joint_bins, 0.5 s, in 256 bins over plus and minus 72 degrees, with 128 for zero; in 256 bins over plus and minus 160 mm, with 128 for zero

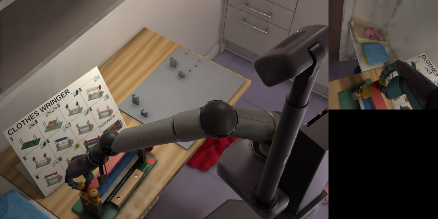R joints -85 47 -36 83 -131 -24 153, 359 567 175, 0 0 -100, 57 82 0, 16, tips 10 33 123, 22 63 125, 9 65 125, -10 43 56, -22 42 51. Torso joints 709. Base. Camera -411 837 1534, 49 -39 -78, -62 -78 0

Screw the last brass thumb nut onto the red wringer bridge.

128 128 128 128 130 128 126 0 130 128 128 128 126 126 128 132 131 128 128 128 128 128 128 128 128 128 128
